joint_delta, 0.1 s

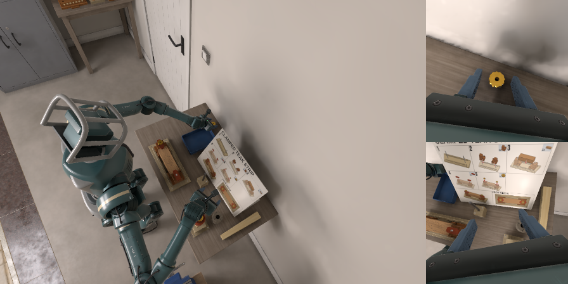R joints 113 99 -94 129 -87 69 10, 398 -353 1100, 57 24 -79, 38 -92 -1, 82. L joints 71 9 -101 45 -142 44 75, 718 123 826, 70 11 -70, 14 -99 -1, 57. Torso joints 414. Base. Camera 172 -546 2189, 31 35 -88, 86 -50 10

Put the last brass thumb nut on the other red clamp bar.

L494489501474502486492500 B500500500
